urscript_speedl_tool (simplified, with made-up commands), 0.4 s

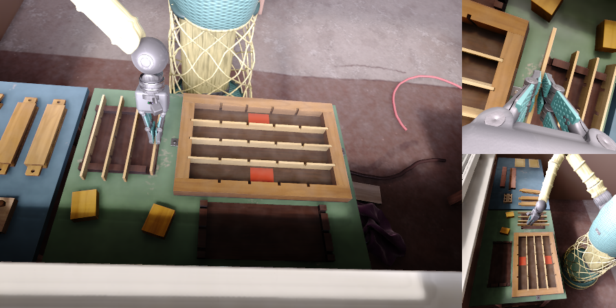R -141 743 491, 0 93 -36, -100 0 0, 6. Camera 836, 9 86 51, 99 -10 0

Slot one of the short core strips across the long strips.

speedl(in_tool([0.006, -0.182, -0.009, 0.00, 0.00, 0.00]), a=5)
rq_move(254)
